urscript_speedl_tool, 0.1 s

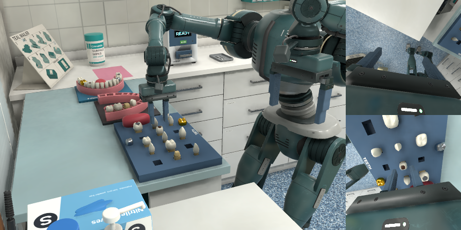R -61 448 1013, 0 100 0, -94 -1 -33, 34. L 252 279 665, 0 100 0, -52 0 85, 110. Base. Camera 530, -1 40 92, 100 3 0

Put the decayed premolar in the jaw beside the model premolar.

speedl(in_tool([-0.001, -0.001, 0.040, 0.00, 0.00, 0.00]), a=5) # right
rq_move(176) # right
speedl(in_tool([0.000, 0.000, 0.000, 0.00, 0.00, 0.00]), a=5) # left
rq_move(0) # left
set_base([0.000, 0.000, 0.00])
